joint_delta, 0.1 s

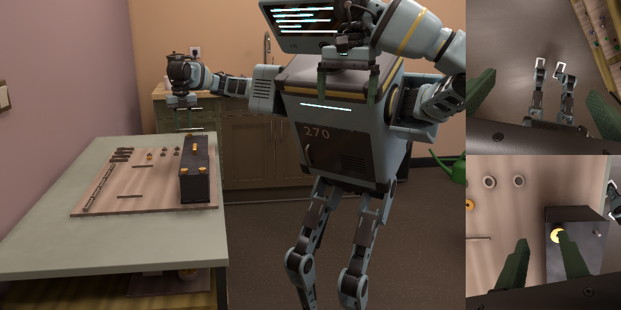R joints -46 71 95 122 96 -109 140, 279 -532 154, 0 0 -100, -81 59 0, 36. L joints 146 36 -73 103 122 -115 78, 401 161 353, 0 0 -100, 0 -100 0, 110. Torso joints 387. Base. Camera 1254 519 546, -72 -60 -34, -63 78 -3

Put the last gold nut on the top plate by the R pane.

R508516476450476510247500 L501500500500500500500500 B500500500
